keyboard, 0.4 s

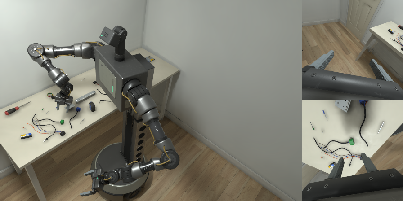R -491 1246 1184, -19 97 -12, 98 19 -4, 54. L -227 1282 650, -83 55 0, -3 -3 100, 110. Base. Camera 1404, 8 67 74, 99 -12 0

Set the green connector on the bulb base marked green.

R> f9 w12 i1 e15 l6
